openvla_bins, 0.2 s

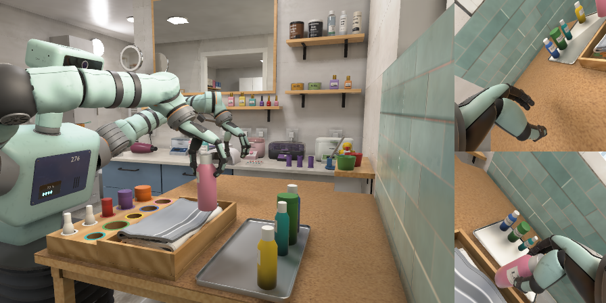R -44 43 695, 1 99 13, 96 3 -28, 37, tips 13 12 104, 17 62 105, 3 62 105. L 28 9 1063, 1 99 14, -87 -6 49, 42, tips 13 -12 105, 18 -66 106, 4 -67 105. Base. Camera 307, 0 -99 -14

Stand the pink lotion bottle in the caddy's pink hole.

112 126 150 129 120 127 70 128 128 128 128 128 128 128 128 128 128 128 128 128 128 128 132 128 128 128 128 128 128 128 128 128 128 128 128
